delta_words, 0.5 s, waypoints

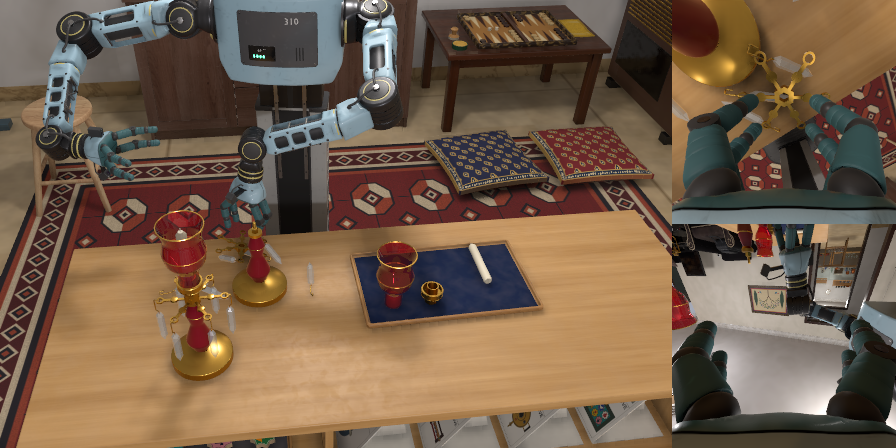R -444 831 1305, 98 0 -18, 18 0 98, 112, tips 19 -75 125, 19 75 126, -19 75 126, -19 -75 126. L -221 1022 1276, -17 98 -12, -89 -10 44, 52, tips 19 34 131, 19 -34 131, -19 -34 131, -19 34 131. Base. Camera 1118, 0 62 78, 100 -1 0

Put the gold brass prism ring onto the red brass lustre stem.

R right 0i500500500m500500500r500500500 L left 22 away 26 cw 5t500500500i500500500m500500500r500500500 B514488544
